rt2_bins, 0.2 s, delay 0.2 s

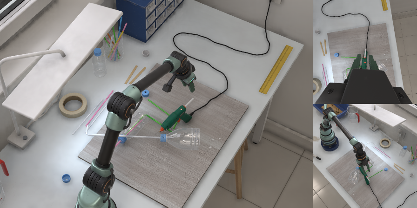R 376 -405 229, 25 -27 -93, -85 -52 -8, 24. Camera -778 -24 1673, 60 -14 -79, -22 -98 0

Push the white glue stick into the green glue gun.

1 128 128 128 128 128 128 177
